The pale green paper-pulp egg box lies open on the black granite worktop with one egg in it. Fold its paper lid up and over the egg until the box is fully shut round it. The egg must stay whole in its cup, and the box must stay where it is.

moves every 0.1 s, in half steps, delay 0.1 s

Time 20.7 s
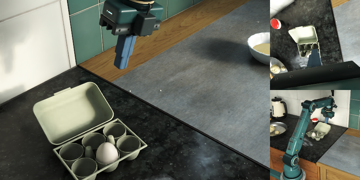C535 R488592405473596493572525564000

R467546580496506514500
R474536566498504513500
R480524547498502510500
R487514528500502506500
hold
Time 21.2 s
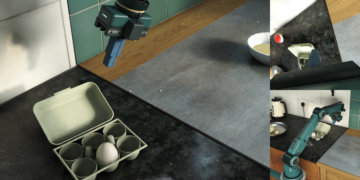C535 R481602423462592491571535561000

hold
hold
hold
R496524501492498509500
R493552501486496520500
R490578501480494526500
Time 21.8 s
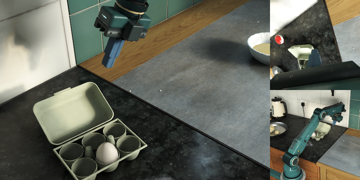C535 R480604423459591490570538560000

R482582495479494527500
R467578484482494524500
R455564473486496520500
R462546475
R474528483
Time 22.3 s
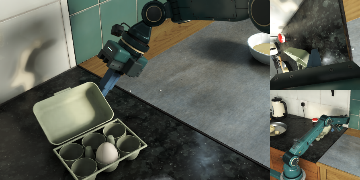C535 R473624420441577473556562555000

R486504494
R497488500
R503474500
R506466500
R509456495
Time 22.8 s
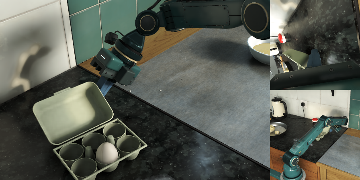C535 R470625418441576473555563555000

R512452489
R514450482
R518454478
R521458473
R523462469
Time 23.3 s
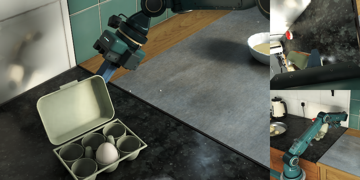C535 R473612414441576473555563555000

R528464462502500493500
R531466456507502483500
R532474455511504474500
R532482455512504468500
R532492452513504467500
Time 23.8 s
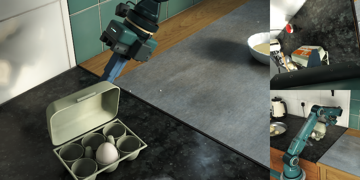C535 R481603404449583478563554556000

R530500446513504467500
R520512442513502467500
R512522438515502465500
R506534438515502465500
R505540445513502467500
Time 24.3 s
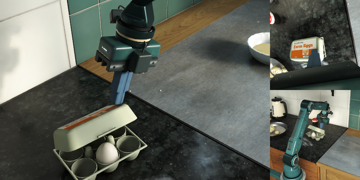C535 R487605390476597490577525559000

R502538458512502471500
R500530473510500475500
R501522486505500485500
R500514494
hold
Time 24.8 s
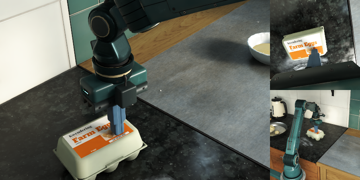C535 R488613380500600500580500560000

R499504499
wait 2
R499486499
R499462499500500500540
R499428501501500501540
R500408500500500500540
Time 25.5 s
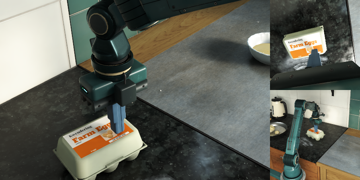C535 R488610379500600500580500559000

R500402500500500500540
R500408500500500500540
R500426500500500500540
R501448501500500500540
R501474501500500500522
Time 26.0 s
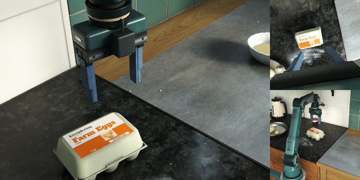C535 R488586379500600500580500560088

R500492500
hold
hold
hold
hold
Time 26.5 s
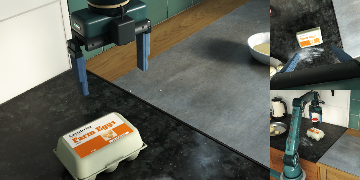C535 R488583379500600500580500560110

hold
hold
hold
hold
hold
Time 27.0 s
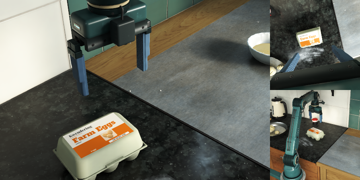C535 R488583379500600500580500560110

done
